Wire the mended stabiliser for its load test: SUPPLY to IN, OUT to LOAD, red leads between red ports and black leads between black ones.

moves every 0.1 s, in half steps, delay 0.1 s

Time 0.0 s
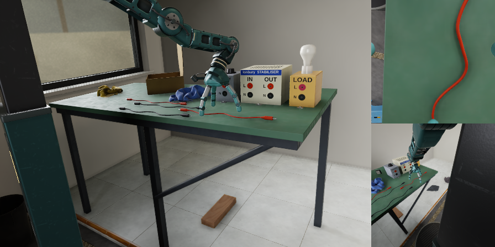C517 R527565510500600500580500559148t500416653i573542653m427542653e486483495

hold
R500496500e500496500
R500486500e500486500
R500480500e500478500
R500484500e500482500
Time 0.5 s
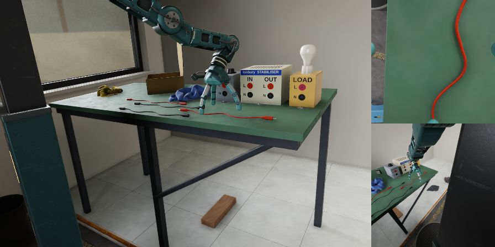C517 R527562510500600500580500559148t500416653i573542653m427542653e486480495

hold
hold
R500500500
hold
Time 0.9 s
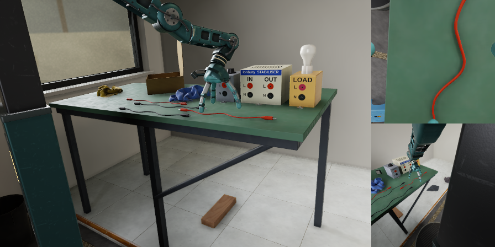C517 R527562510500600500580500559148t500416653i573542653m427542653e486480495

hold
B500500498
B500500493
B500500486
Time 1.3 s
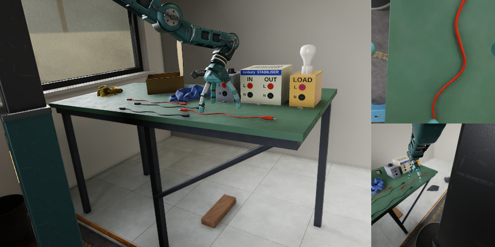C517 R528562509500600500581500559148t500416653i573542653m427542653e486480494

B500500478
B500500471
R502500498 B500500464
B500500457
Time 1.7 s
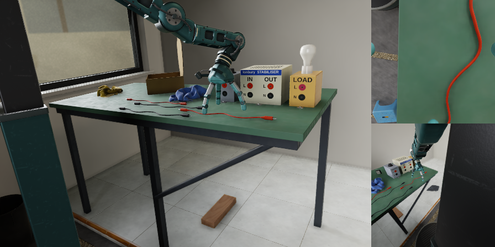C517 R532562499500600500586500552148t500416653i573542653m427542653e490479487

B500500451
B500500445
R500500498 B500500440
B500500435
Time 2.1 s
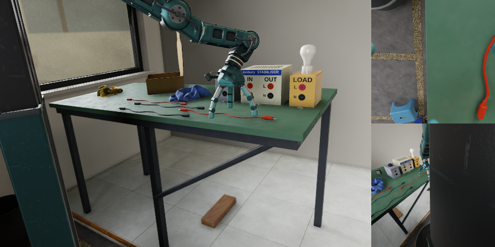C517 R539562474500600500594500535148t500416653i573542653m427542653e494479473

B500500431
B500500427
B500500424
B500500421
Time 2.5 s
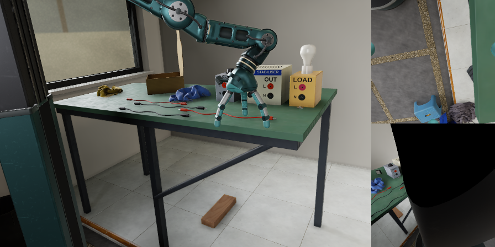C517 R540562447500600500599500516148t500416653i573542653m427542653e496479453

B500500419
B500500417
B500500417
B500500417
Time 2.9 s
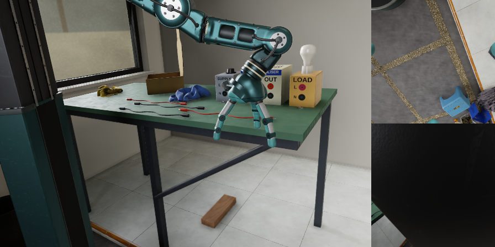C517 R535562414500600500600500491148t500416653i573542653m427542653e494479430

B500500418
B500500418
B500500420
B500500424
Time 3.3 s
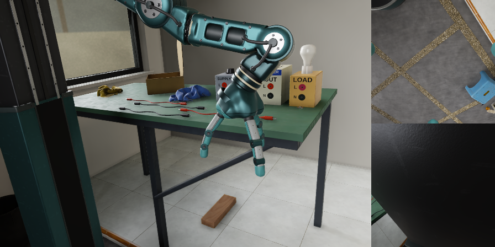C517 R521562384500600500594500466148t500416653i573542653m427542653e485479409

B500500427
B500500431
B500500435
B500500440
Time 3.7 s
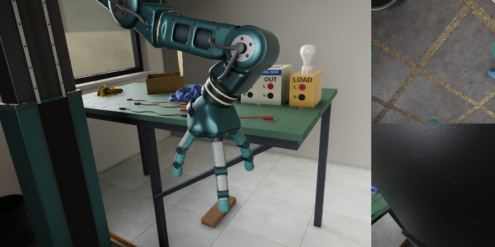C517 R504562361500600500585500447148t500416653i573542653m427542653e474479394

B500500446
B500500452
B500500459
B500500465
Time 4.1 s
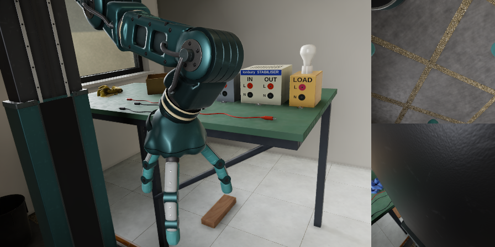C517 R487562346500600500575500434148t500416653i573542653m427542653e465479384

R502500502 B500500471
B500500478
B500500486
R502498502 B500500494
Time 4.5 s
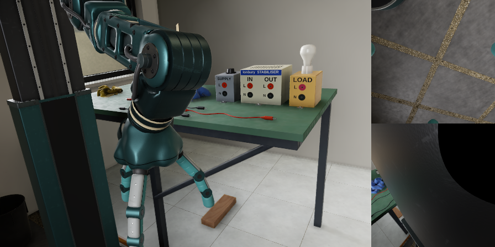C517 R481562342500600500571500430148t500416653i573542653m427542653e460479380

B505500499
B517500500
R502502498 B531500500
B544500500
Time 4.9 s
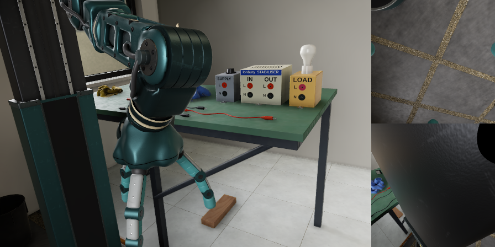C517 R487561336501600499571499429148t500416653i573542653m427542653e464480375

B553500501
B558500500
B558500500
B553500500
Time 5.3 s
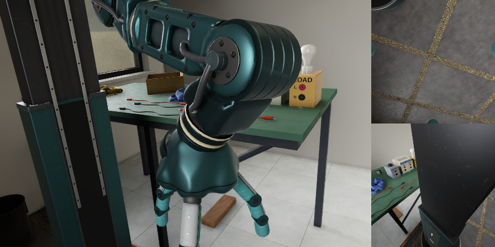C517 R506562317500600500571500430148t500416653i573542653m427542653e482480358

B544500500
B532500500
B518500500
B506500501
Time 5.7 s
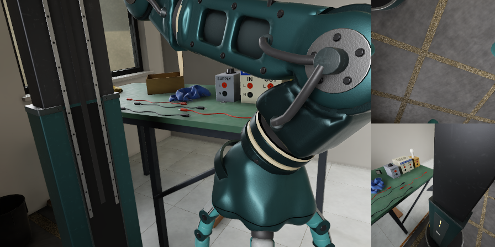C517 R515562308500600500571501430148t500416653i573542653m427542653e492480348

B501500505
B501500512
B503500520
B504500526
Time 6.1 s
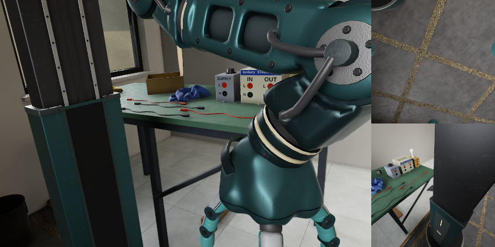C517 R517561312500600500573500432148t500416653i573542653m427542653e495480349

R506504497 B505500532
R504502500 B507500538
B508500545
B509500550
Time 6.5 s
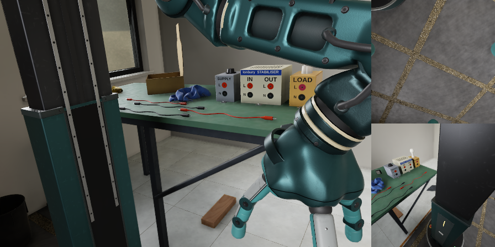C517 R532562319500600500580500441148t500416653i573542653m427542653e505479354

B509501555
R502500502 B510501560
B511501564
B512501567
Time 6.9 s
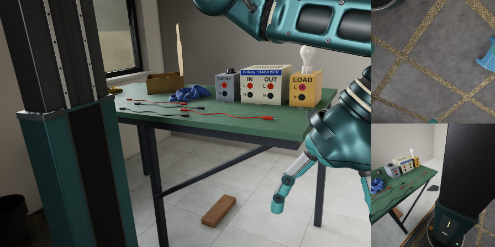C517 R552562335500600500590500456148t500416653i573542653m427542653e519480364

B512501571
B513501575
B514501578
B514501581
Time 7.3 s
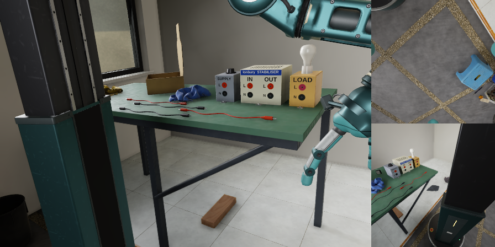C517 R573562359500600500597500478148t500416653i573542653m427542653e534480381

B514501582
B514501583
R500500502 B514501583
B514501584
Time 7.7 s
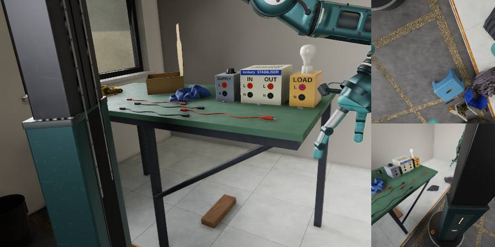C517 R589562391500600500600500503148t500416653i573542653m427542653e546480402

B514501584
B514502583
B514501581
B514501578
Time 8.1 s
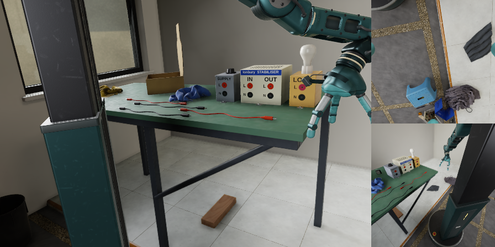C517 R597562427500600500596500528148t500416653i573542653m427542653e553479426

B513501576
B513501573
B512501570
B511501566
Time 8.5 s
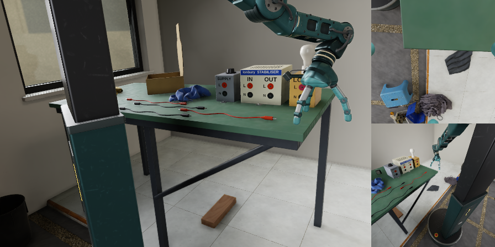C517 R596562459500600500587500549148t500416653i573542653m427542653e553479448

B510501562
R500498498 B510501557
B509501552
B508501546
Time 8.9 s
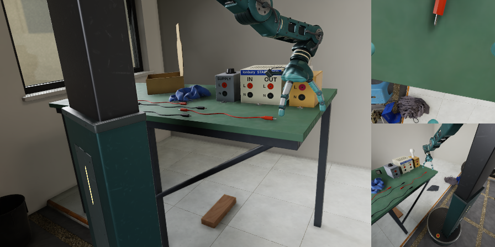C517 R589562485500600500576500565148t500416653i573542653m427542653e549480465

B507501540
R500500498 B506501534
B505501528
B503501522
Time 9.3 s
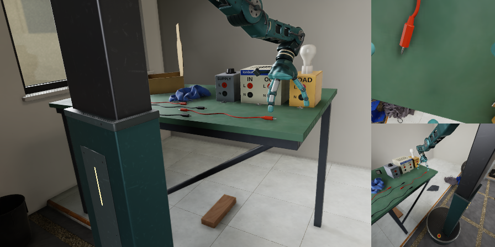C517 R584562497500600500570500572148t500416653i573542653m427542653e546480475

B502501515
R502500498 B501501509
hold
hold
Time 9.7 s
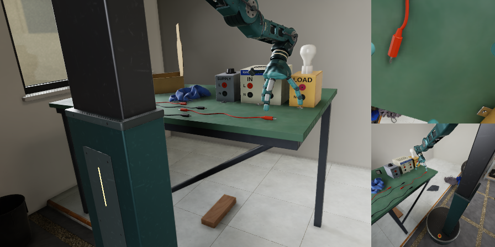C517 R582562501500600500568500574148t500416653i573542653m427542653e545479477

hold
B500500500
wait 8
R500496516502506498500t500504500i496498500m504498500
R498494532504514496500t500510500i492495500m508495500
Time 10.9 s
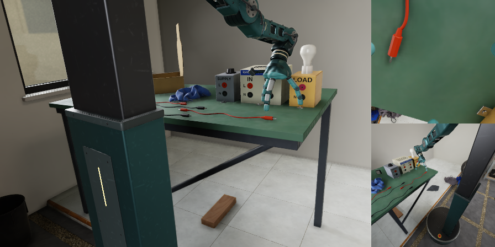C517 R582562501500600500568500573148t500416653i573542653m427542653e545479478

R490490553505522493500t500512500i490494500m510494500
R479490567505528491500t500510500i491495500m509495500
R467490568503534494500t500507500i491495500m509495500
R457494561502536498500t500505500i491495500m509495500
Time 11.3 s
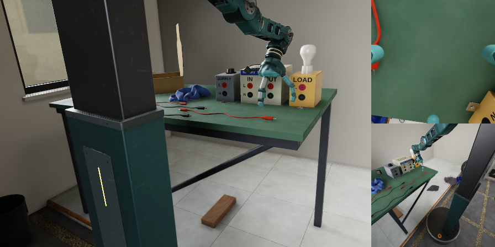C517 R580560513506600503580494560126t500429653i562536653m438536653e542477483

R448498554500536502500t500505500i491495500m509495500
R441502549498536504500t500506500i491495500m509495500
R437504545496536504500t500507500i491495500m509495500
R434504542497536506500t500508500i490494500m510494500
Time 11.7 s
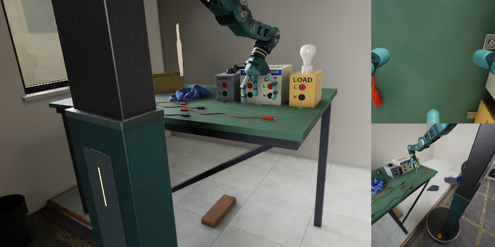C517 R568559525505600500593495536105t500436653i551530653m449530653e537479487

R432502540499536506500t500508500i490494500m510494500
R432502536498536504500t500508500i490494498m510494498
R429500532500536504500t500508500i490494493m510494493
R426498526502536502500t500508500i490494488m510494488
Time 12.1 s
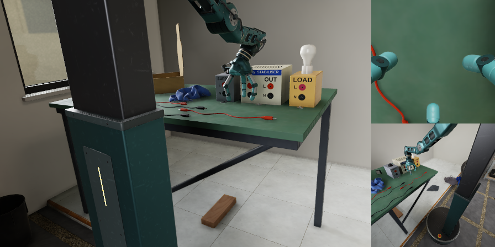C517 R552560533501600497600499509081t500445653i539523652m461523652e528488486

R422498521502536502500t500509499i489494486m511494486
R417498517502536502500t500512493i490494490m510494490
R417498515502536502500t500512489i491495495m509495495
R417500513502536502500t500511486i492495498m508495498
